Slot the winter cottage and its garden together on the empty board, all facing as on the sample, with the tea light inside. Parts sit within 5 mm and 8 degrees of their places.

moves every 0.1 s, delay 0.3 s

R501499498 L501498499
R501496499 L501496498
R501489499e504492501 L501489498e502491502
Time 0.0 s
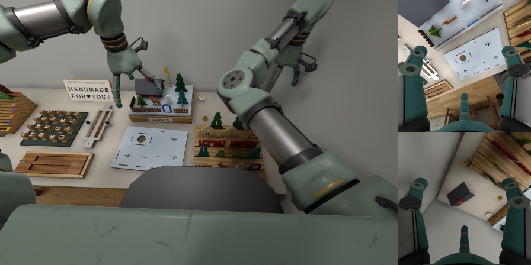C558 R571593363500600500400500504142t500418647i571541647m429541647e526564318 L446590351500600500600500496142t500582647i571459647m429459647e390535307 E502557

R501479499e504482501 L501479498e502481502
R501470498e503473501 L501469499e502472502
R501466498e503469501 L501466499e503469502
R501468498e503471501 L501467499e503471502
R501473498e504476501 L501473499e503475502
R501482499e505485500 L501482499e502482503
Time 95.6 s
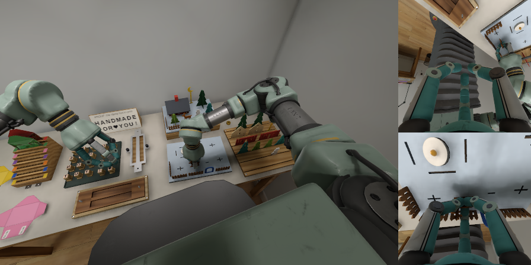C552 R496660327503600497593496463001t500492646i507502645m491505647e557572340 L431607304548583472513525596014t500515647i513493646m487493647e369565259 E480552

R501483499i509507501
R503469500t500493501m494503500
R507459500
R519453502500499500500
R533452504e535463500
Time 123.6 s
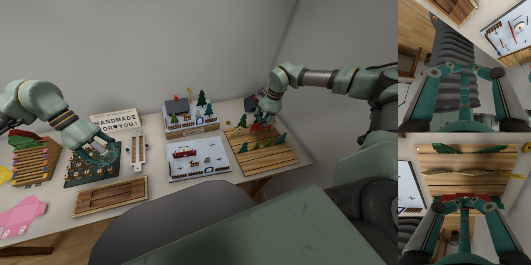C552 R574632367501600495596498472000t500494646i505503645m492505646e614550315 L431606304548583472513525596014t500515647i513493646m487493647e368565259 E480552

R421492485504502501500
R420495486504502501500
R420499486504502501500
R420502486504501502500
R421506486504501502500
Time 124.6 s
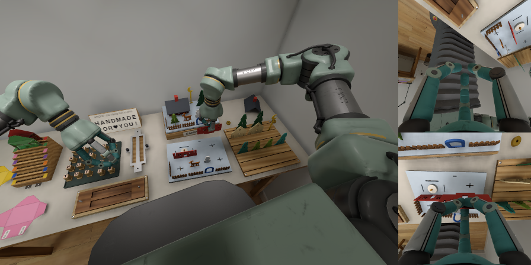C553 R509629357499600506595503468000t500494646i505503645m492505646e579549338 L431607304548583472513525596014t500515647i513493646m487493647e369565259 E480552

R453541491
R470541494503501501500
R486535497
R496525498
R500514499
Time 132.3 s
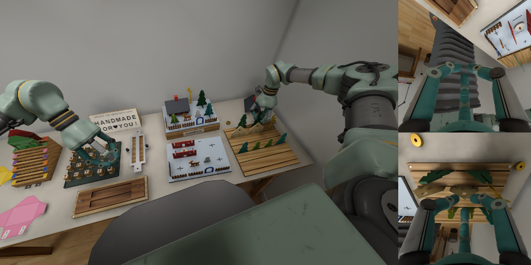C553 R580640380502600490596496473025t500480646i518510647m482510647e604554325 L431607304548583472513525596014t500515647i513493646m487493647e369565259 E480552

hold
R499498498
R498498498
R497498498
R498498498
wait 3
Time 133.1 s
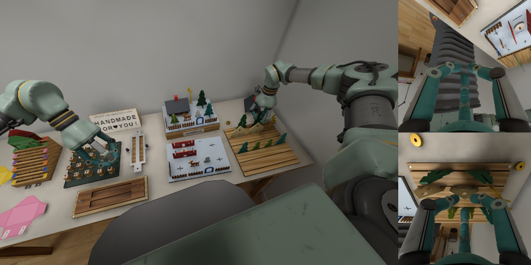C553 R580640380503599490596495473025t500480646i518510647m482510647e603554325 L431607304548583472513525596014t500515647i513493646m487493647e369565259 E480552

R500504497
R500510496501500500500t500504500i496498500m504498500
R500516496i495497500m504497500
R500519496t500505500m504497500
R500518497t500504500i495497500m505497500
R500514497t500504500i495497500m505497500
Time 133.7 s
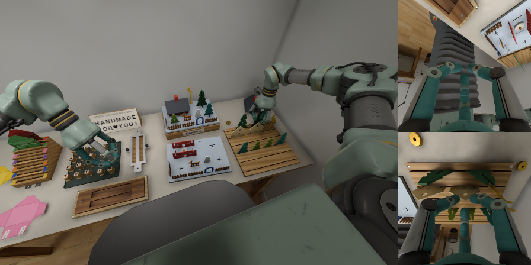C552 R579642380503600490596495473022t500482646i516509647m484510647e603555325 L431607304548583472513525596014t500515647i513493646m487493647e369565259 E480552

Rt500504500i495497500m505497500
R499502498t500505500i495497499m505497499
Rt500505500i495497499m501500499
Rt500505500i499500499
Rt500505500
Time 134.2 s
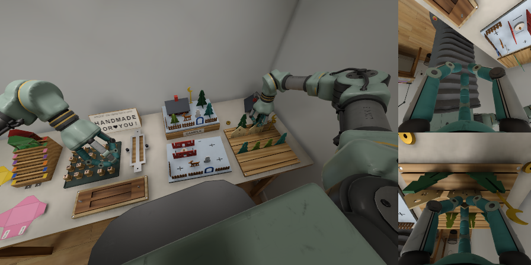C553 R580648379503600491596495473007t500488646i510505647m490506647e602558325 L431607304548583472513525596014t500515647i513493646m487493647e369565259 E480552

R500497499t500504498i494497497m506496497
R500490498t500511493i483490490m518489490
R499480498500499500500t500518487i474485481m527484480
R495463497500495500500t500521485i473485477m528483477
R488449495501489500500t500521486m527484478
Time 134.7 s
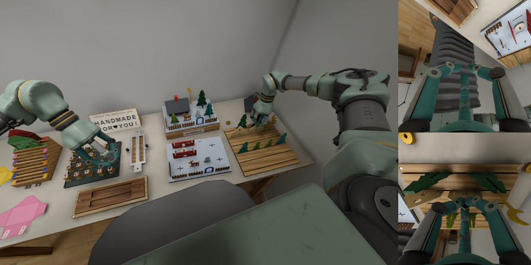C553 R579648379503600491596495473002t500493647i507504646m490506647e602558325 L431607304548583472513525596014t500515647i513493646m487493647e369565259 E480552

R475440490501484500500
R461439485501480501500e498466501
R447445481501478501500
R438452479500476500500
R431462477500474500500
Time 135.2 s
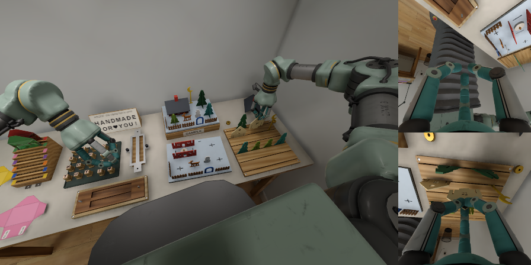C553 R575632377503600492599496485000t500494646i505502645m492505646e605551323 L431607304548583472513525596014t500515647i513493646m487493647e368565259 E480552

R428469475500473500500
R426476474501472501500
R425481473501472501500
R424486473501472502500
R423490473500471502500
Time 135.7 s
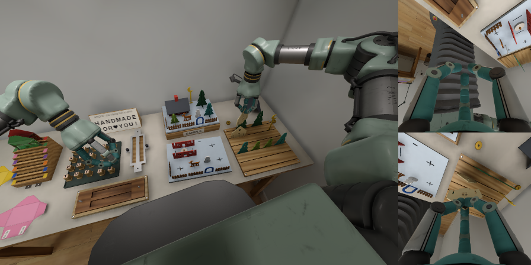C552 R549615369505600495598496520000t500494646i505502645m492505646e599540327 L431607304548583472513525596014t500515647i513493646m487493647e369565259 E480552

R423494473500471502500
R423498473500471501500
R423503473500472502500
R423508473500473502500
R424513474500474502500
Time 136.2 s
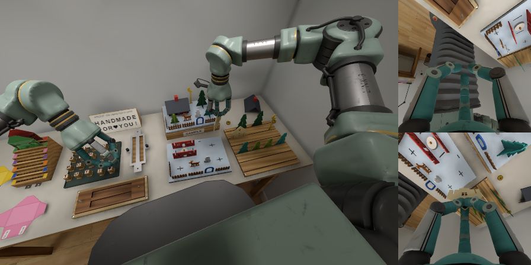C552 R517610359505600498582497558000t500494646i505502645m492505646e581535335 L431607304548583472513525596014t500515647i513493646m487493647e369565259 E480552

R427519475501475502500
R432528476501476502500
R439535478500478502500
R454541483500482501500
R470542489500486501500
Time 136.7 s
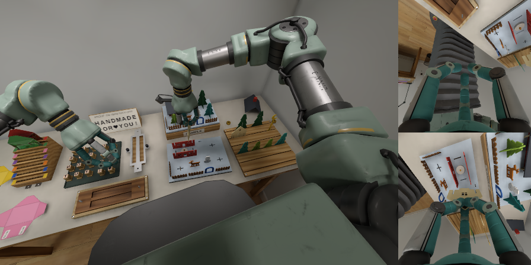C552 R486615349504600500554498584000t500494646i505502645m492505646e554537341 L431607304548583472513525596014t500515647i513493646m487493647e369565259 E480552

R486536494500491501500
R496526497
R501514499
hold
hold
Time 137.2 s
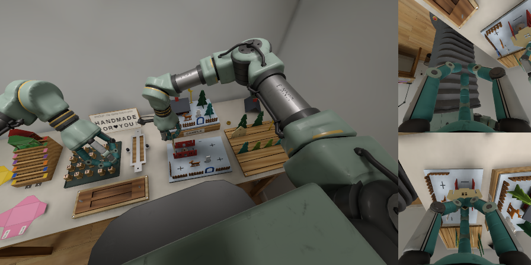C552 R470632344503600500534499594000t500494646i505502645m492505646e535547341 L432607304548583472513525596014t500515647i513493646m487493647e370565259 E480552

R501499499
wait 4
R503499500
hold
R503499500
hold
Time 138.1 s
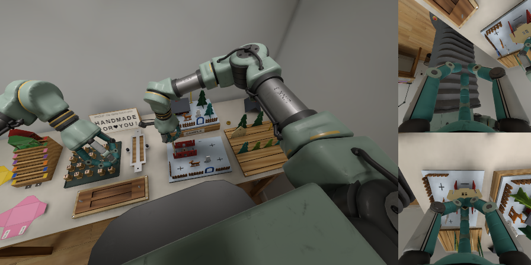C552 R470634344502600500534499594000t500494646i505502645m492505646e535550341 L432607304548583472513525596014t500515647i513493646m487493647e369565259 E480552

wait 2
R502499499501501500500
R502500498502502501500
R503502498503503501500
R502504498
R502506499
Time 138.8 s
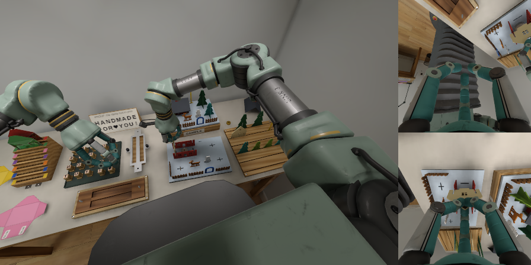C552 R470634344502600500534499594000t500494646i505502645m492505646e535550341 L432607304548583472513525596014t500515647i513493646m487493647e369565259 E480552

R502506499
R502506499
R502506499
R501506499
R501507499
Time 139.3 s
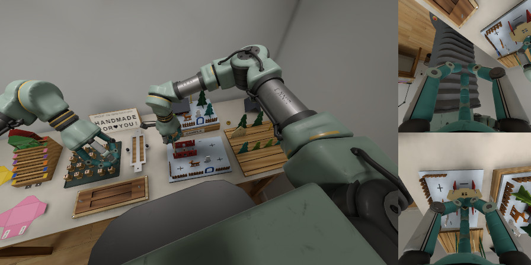C552 R471637344502600503536497593000t500494646i505502645m492505646e536551341 L432607304548583472513525596014t500515647i513493646m487493647e369565259 E480552

R501507499
R501507499
R501506499
R501506500
R502506500
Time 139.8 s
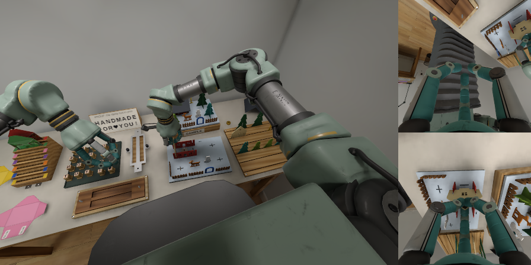C552 R471640344502600503536497593000t500494646i505502645m492505646e535554341 L432607304548583472513525596014t500515647i513493646m487493647e369565259 E480552

R502506499
R501506499
R501506499
R501506499
R501506499
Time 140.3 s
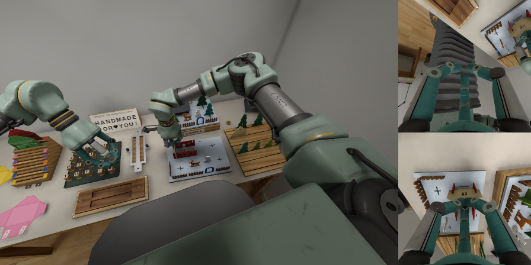C552 R471643344502600503536497593000t500494646i505502645m492505646e535556341 L432607304548583472513525596014t500515647i513493646m487493647e369565259 E480552

R501506499
R501506499
R502506499
R502506499
hold
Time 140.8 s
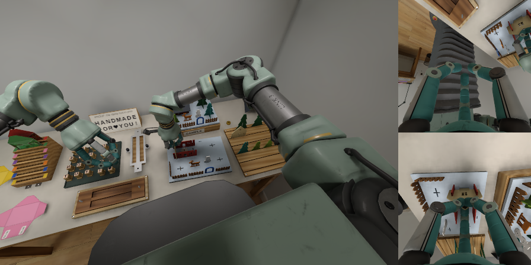C552 R471646344502600503536497593000t500494646i505502645m492505646e534558341 L432607304548583472513525596014t500515647i513493646m487493647e369565259 E480552

R501502500
hold
hold
hold
R502499499t500519488i476487481m525486481
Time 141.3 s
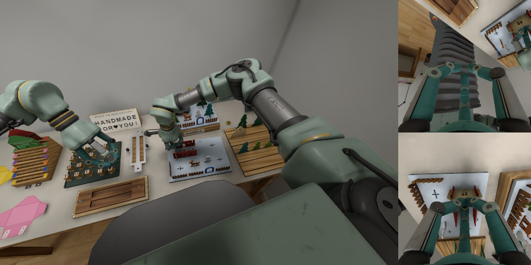C552 R471648344502600503536497593000t500494646i505502645m492505646e534560340 L432607304548583472513525596014t500515647i513493646m487493647e369565259 E480552

R502500499t500509495i488494493m512493493
Rt500499500i501500500m499500500
Rt500498500i501501500m499501500
Rt500497500i502501500m498501500
R501498499t500497499i503502499m498501499
R502490499500502500500t500490500i509506500m492504500
R504479500500503500500t500489501i511507501m491505500
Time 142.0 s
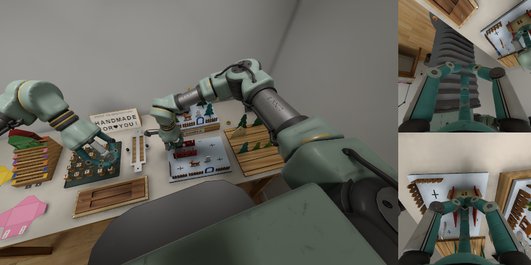C552 R471649344502600503536497593003t500491646i507503646m490506647e534560341 L432607304548583472513525596014t500515647i513493646m487493647e369565259 E480552

R512469503500508500500t500492501i508505502m495503501
R524464507500514500500i504503501
R542464514500522500500
R558467519499529499500
R570473524499534499500
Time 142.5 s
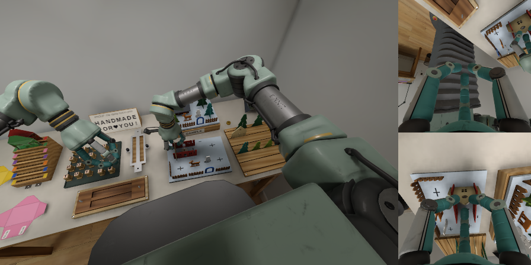C553 R472644344502600503539497592024t500480647i517509646m482511646e536557341 L432607304548583472513525596014t500515647i513493646m487493647e369565259 E480552

R574478525499536498500
R575485525499537498500
R574489525498538498500
R574493525498539499500
R574496526498539499500
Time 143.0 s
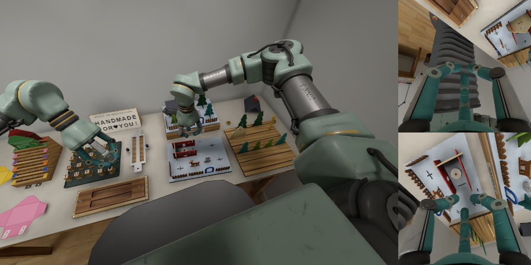C552 R494632352504600501572497570025t500479647i518510647m482510647e557548342 L432607304548583472513525596014t500515647i513493646m487493647e369565259 E480552

R575499526498538499500
R576503526498537499500
R576507525499535499500
R572511524499533499500
R560516520499527499500
